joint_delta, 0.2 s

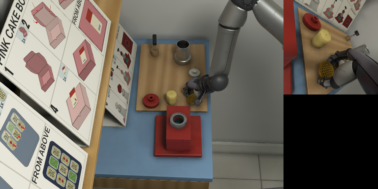R joints 137 19 8 130 67 51 -23, 412 -242 24, 1 -1 -100, 51 -86 1, 43, tips 13 11 104, 20 66 105, 5 67 105, -8 34 54. Torso joints 772. Base. Camera 615 860 1352, -1 -65 -76, -100 7 -4

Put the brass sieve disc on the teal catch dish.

R504500500502503500497485t500509499i500496499m500494499r500500498 B500500500
